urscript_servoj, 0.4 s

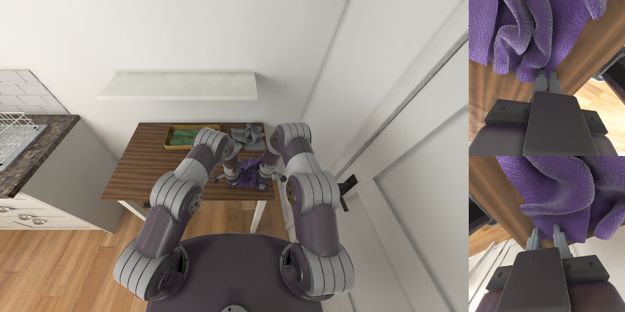R joints -5 58 17 90 -1 15 -68, 465 -153 16, 1 0 -100, 96 -28 1, 28. L joints -25 61 15 85 -15 16 -36, 469 18 16, 9 3 -99, -96 -26 -10, 9. Torso joints 815. Base. Head 0 52. Camera 18 -1 844, 61 0 -79, 0 -100 0
servoj([-0.0898, 1.0058, 0.3006, 1.5659, -0.0098, 0.2539, -1.1870]) # right
rq_move(180) # right
servoj([-0.4321, 1.0618, 0.2560, 1.4781, -0.2590, 0.2811, -0.6274]) # left
rq_move(231) # left
set_torso([0.815])
set_base([0.000, 0.000, 0.0000])
set_head([0.0009, 0.9085])

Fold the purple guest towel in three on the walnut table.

servoj([-0.0848, 1.0197, 0.2938, 1.5472, -0.0060, 0.2673, -1.1959]) # right
rq_move(201) # right
servoj([-0.4292, 1.0699, 0.2526, 1.4707, -0.2530, 0.2851, -0.6369]) # left
rq_move(240) # left
